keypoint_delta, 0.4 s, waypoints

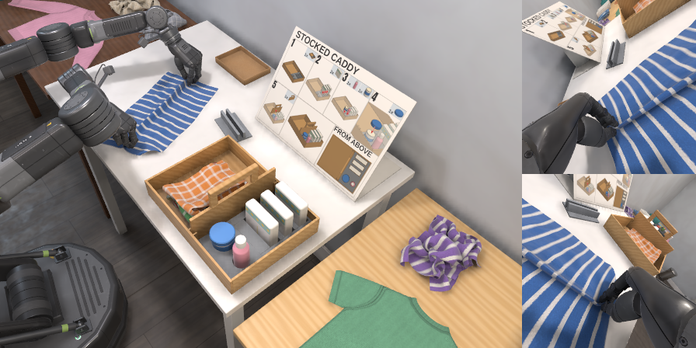R -377 939 932, 1 100 0, 90 -1 -44, 0, tips 14 37 125, 24 47 125, 6 51 125, -10 40 59, -21 40 54. L -230 939 1218, 1 100 0, -88 1 48, 0, tips 14 -40 125, 24 -49 125, 6 -49 125, -10 -40 60, -21 -40 54. Base. Camera 1805, 1 76 65, 100 -1 0

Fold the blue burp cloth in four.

R499498499500499501500499500t506540479i492482491m499482489r499502497l500501497 L500497500t506462479i493519490m499519488r500499497l500499497
